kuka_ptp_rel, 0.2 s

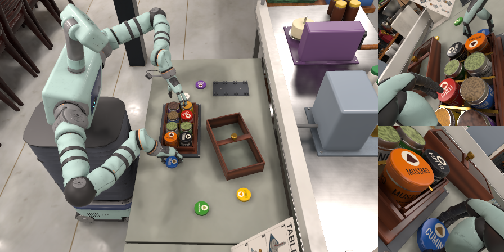R joints 63 90 -58 139 67 -75 95, 463 -251 815, 0 0 -100, 100 8 0, 47, tips 13 14 104, 19 75 108, 5 73 105. L joints 104 57 -75 122 89 -70 70, 482 13 904, -1 -1 -100, -70 71 0, 73, tips 13 3 104, 20 -82 105, 5 -82 105. Torso joints 135. Base. Camera 617 -945 1873, -6 64 -77, 100 3 -5

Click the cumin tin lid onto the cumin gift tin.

R: PTP_REL {A1 -0.18, A2 0.03, A3 -0.03, A4 -0.13, A5 -0.23, A6 0.27, A7 -0.14}
R: GRIP(32.3)
R: SET_thumb({thumb_x -0.2, thumb_y 1.1, thumb_z -0.4})
R: SET_index({index_x -0.2, index_y -1.6, index_z -0.5})
R: SET_middle({middle_x -0.1, middle_y -1.3, middle_z -0.1})
L: PTP_REL {A1 -4.99, A2 9.55, A3 1.48, A4 2.24, A5 1.04, A6 4.43, A7 -9.88}
L: GRIP(72.8)
